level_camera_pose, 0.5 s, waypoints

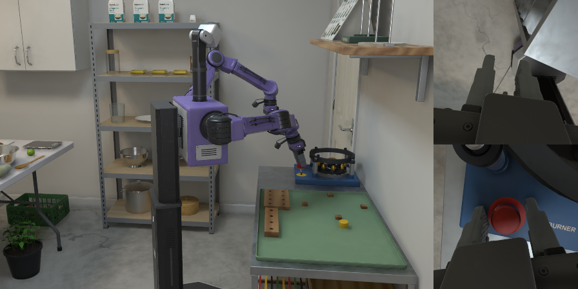R 427 651 2124, 34 94 8, 23 0 -97, 46. L 283 511 2314, 0 100 0, 15 0 -99, 27. Base. Camera 705, 0 25 97, 100 0 0
R607663781534594508523500403046 L571628829500600500515500401027 B500500500

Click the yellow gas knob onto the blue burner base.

R607661781534594508523500403046 L571628828
